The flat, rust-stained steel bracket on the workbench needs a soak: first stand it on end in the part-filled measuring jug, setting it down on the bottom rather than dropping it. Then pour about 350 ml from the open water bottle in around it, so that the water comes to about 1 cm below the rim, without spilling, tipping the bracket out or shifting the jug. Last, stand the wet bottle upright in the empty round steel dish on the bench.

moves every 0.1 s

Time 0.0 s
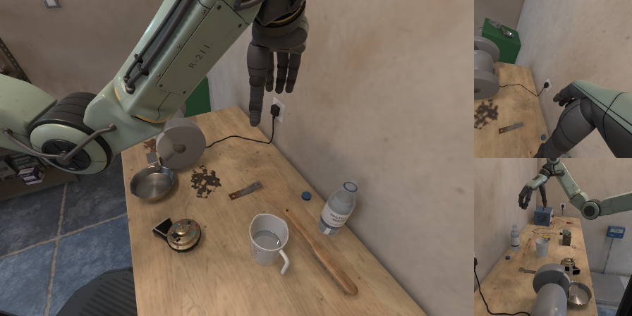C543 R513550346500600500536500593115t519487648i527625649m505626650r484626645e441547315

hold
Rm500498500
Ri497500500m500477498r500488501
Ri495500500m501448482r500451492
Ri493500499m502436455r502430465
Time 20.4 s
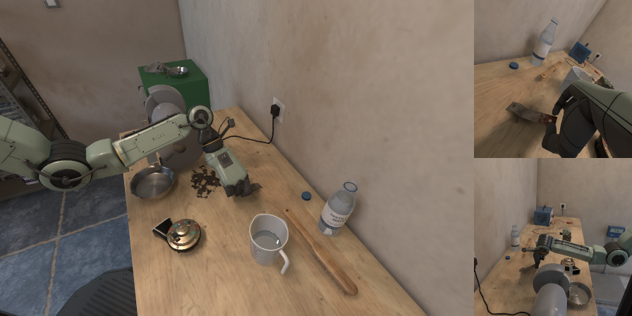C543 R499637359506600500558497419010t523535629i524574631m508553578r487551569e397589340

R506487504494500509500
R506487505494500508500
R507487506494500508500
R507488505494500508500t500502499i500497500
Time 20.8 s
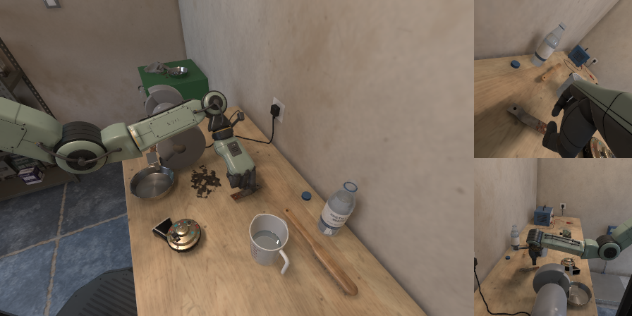C543 R501632361493599491559497419005t523537628i525570629m508553578r487551569e407580346

R507488505494500508500t499500501i499501502m500499512r500498511
R507489505495500507500t499503501i500498502
R507489505495500507500t499504501i500496501
R505491504496500506500t500505500
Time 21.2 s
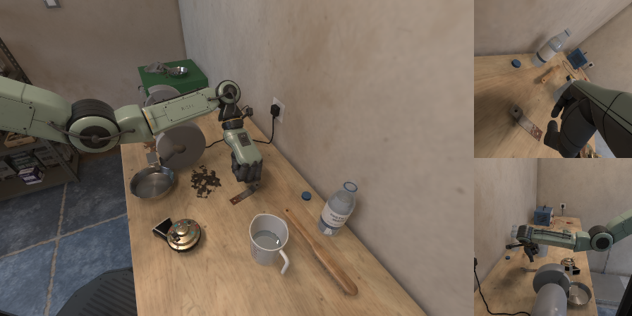C543 R504627362481597483559497419000t522541629i525567631m508552590r487549580e417569352

R502495502498500503500t500505500i501495500
Rt500504500i500496500
R500499500t500504500
Rt500504500
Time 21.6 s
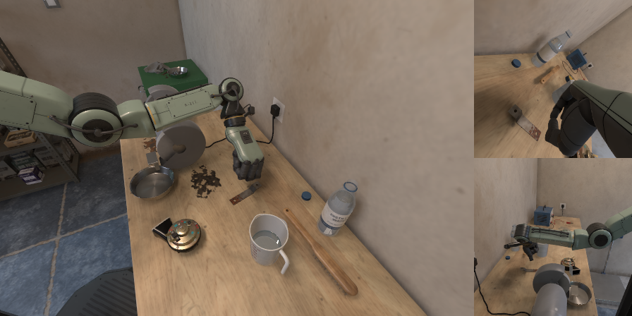C543 R504626363480596482559497419000t522546629i525563631m508552590r487549580e419566353

Rt500505500
Rt500500499i500499499
R497503498501500499500t500496500i500502500
R494508495502500497500t500489501i498511500
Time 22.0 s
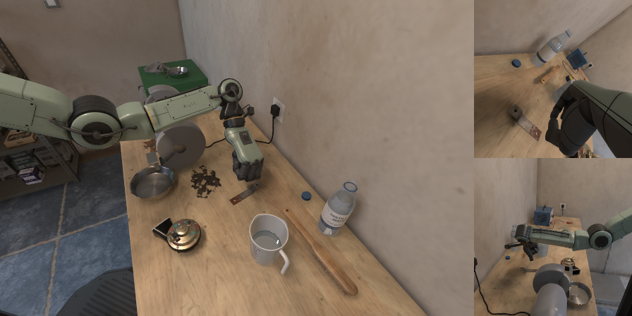C543 R503627362481597483559498419000t522545629i525564631m508552590r487549580e418567353

R492512493503500495500t500485500i498515499
R491513492505500493500t500485501i498517499
R491512493507500491500t500489501i498512500
R492511493507500490500t500495500i499507500
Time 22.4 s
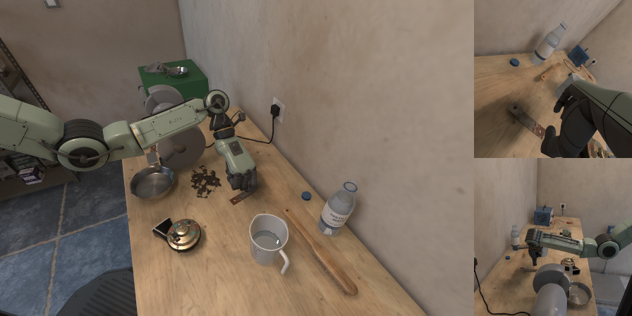C543 R500633359493599492559497419020t522528630i523583631m508552590r487549580e409579347

R493511494507500491500
R493511494507500491500t500500499
R493511494506500491500
R493513494506500491500
